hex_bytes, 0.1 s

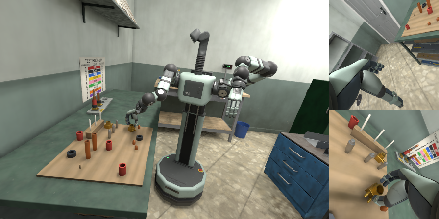R -152 400 797, 0 100 0, -86 0 51, 35, tips 13 15 104, 20 63 105, 5 63 105, -8 34 55. L 334 214 661, 0 100 0, 41 0 91, 81, tips 13 10 103, 18 -89 104, 3 -89 105, -11 -90 102. Base. Camera 455, 4 34 94, 99 -11 0

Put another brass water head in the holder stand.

80280381880A7F87FFA9D8008108008007ED8008007ED800800800800800800800800800800000800800800800800800800800800800800800800800800
